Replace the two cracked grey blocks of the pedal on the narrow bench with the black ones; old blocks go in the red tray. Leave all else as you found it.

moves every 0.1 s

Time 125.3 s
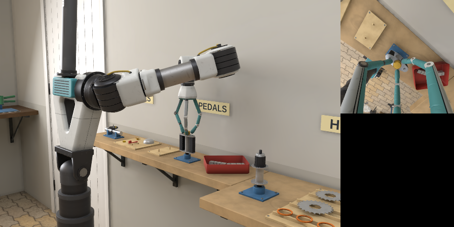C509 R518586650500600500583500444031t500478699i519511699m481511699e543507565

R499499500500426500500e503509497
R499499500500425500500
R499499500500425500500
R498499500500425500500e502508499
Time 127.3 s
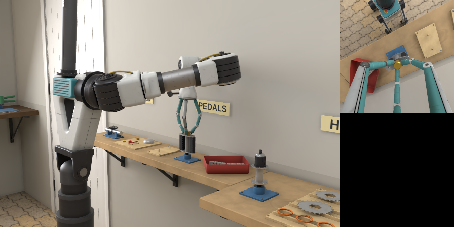C509 R518586650500600500525500597021t500484699i514509699m485508699e544513565

hold
hold
R499498500500523500500
R499498500500546500500e499495497
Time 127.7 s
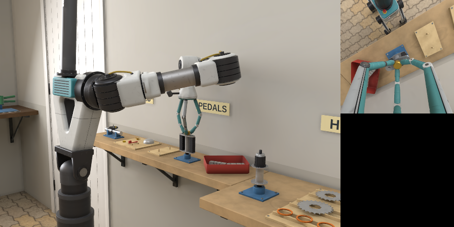C509 R518586650499600500535500594021t500484699i515508699m486509698e544513565

R499498500500565500500
R498498501500572499500i485493495m511491496
R498499500500574499500
R498499500500575500500t500511497i484494494e498492498
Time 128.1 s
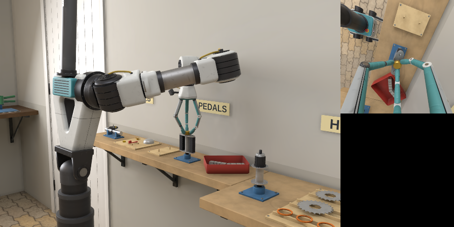C509 R518586650500600500591500542020t500484699i515508699m486509698e544511565

R499499500500575500500t500511496i484493494m512491495
R499498500500575500500m513491495
R499499500500575500500t500512496i483492493
R499498500500575500500m514490494e498493498
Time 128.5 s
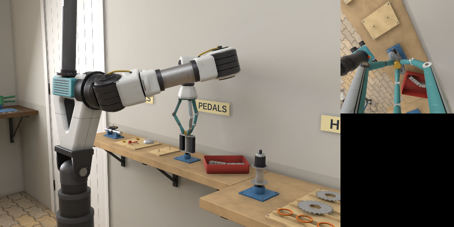C509 R518586650500600500592500461020t500484698i515508699m486508698e543509565

R499498500500575500500
R498498500500574500500t500513496i483492493e497489497
R498498500500574500500i482492493m515490494
R498498500500575499500
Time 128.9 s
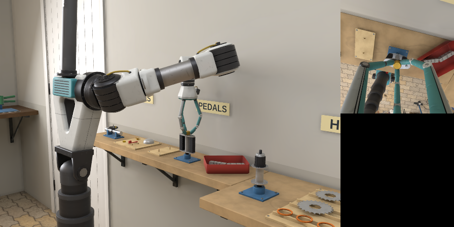C509 R518586650500600500533500406020t500484698i514508699m485508698e542505564

R498498500500575500500t500514496i482491493m516489494e497490498
R498498500500575500500i481491492m516489493
R498498500500575500500t500514495m517489493
R498498500500575500500
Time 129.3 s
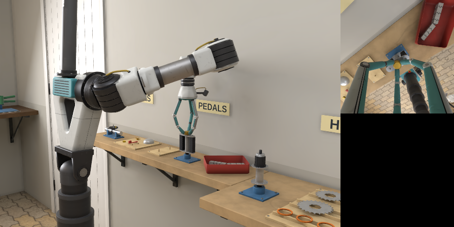C509 R518586650500600500452500412020t500484698i514508699m486508698e541502565

R498499500500575500500e496489500
R498498500500575500500
R498498500499575500500
R498498500500575500500e495488500
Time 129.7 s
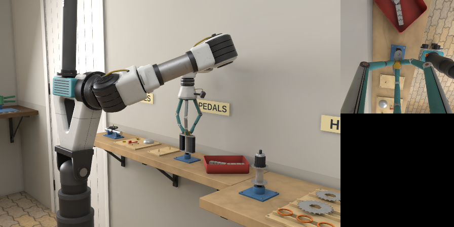C509 R518586650500600500406500466020t500484698i514508698m486508698e540498565

R498498500500575500500
R498498500500575500500
R498498500500575500500e494487500
R498498500500571500500t500511497i485493495m513491495
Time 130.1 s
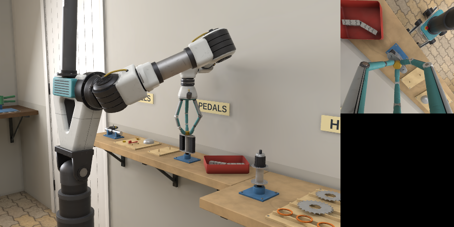C509 R518586650500600500417500556020t500484698i514508698m486508698e538494565

R499498500500551500500t500504499i495498499m504497499
R498498500500529500500t500499500i501500500m500501500
Rt500499500i501501500m499501500
Rt500499500i501501500m498501500
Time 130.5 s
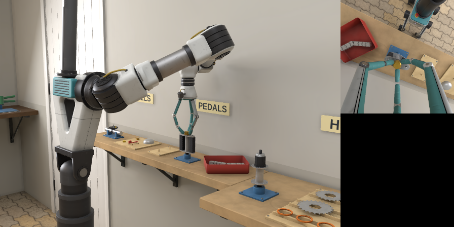C509 R518586650500600500441500581024t500482699i516509699m484510699e536491566

Rt500499500i501501500
hold
hold
R499499500500496500500
R499499500500477500500t500499500i501501500m499500500
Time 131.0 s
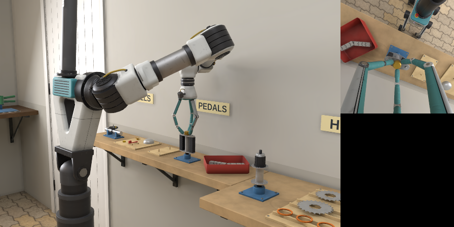C509 R518586650500600500440500580026t500481699i517509699m483510699e536491566

R499499500500455500500t500498500m498501500
R499499500500437500500t500498500i502501500e506513499
R499499500500429500500t500498500i501501500
R498499500500426500500
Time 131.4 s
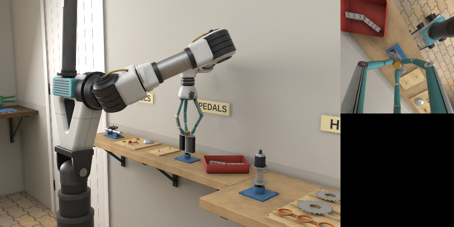C509 R518586650499600500403500526031t500478699i519511699m481511699e538495565

R498499500500425499500
R498499500500425499500e506514497
R498499500500425500500
R498499500500425500500
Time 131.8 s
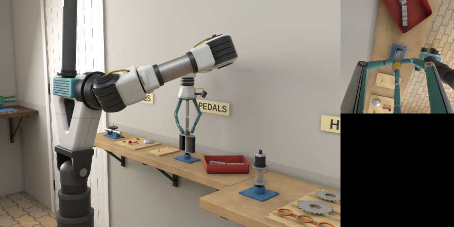C509 R518586650500600500416500446031t500478699i519511699m481511699e540499565

R499499500500425500500e505513497
R499499500500425500500
R499498500500426500500
R498499500500426500500e504511497
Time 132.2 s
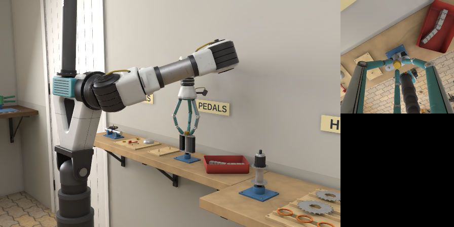C509 R518586650500600500484500401031t500478699i519511699m481511699e541503565

R499499500501425500500
R498499500500425500500
R498499500500425500500e503509497
R498499500500425500500
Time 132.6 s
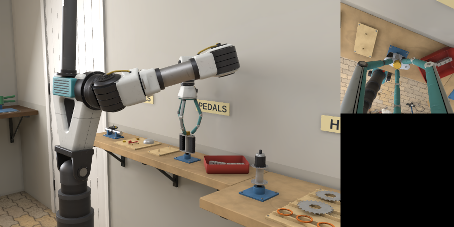C509 R518586650500600500562500422031t500478699i519511699m481511699e542506565

R499499500500425500500
R499498500500425500500
R499499500500426500500e503511498
R498499500500426500500
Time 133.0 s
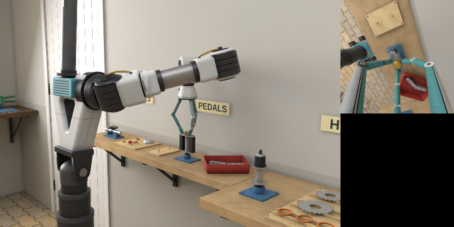C509 R518586650500600500600500493031t500478699i519511699m481511699e543509565

R498499500500425500500e502507498
R498499500500425500500
R499499500500425500500
R499499500500425500500e502508498
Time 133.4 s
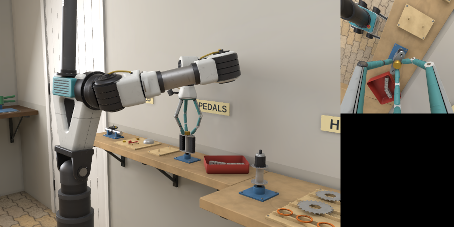C509 R518586650500600500572500569031t500478699i519511699m481511699e544512565

R499499500500429500500
R499499500500448500500
R498498500
hold
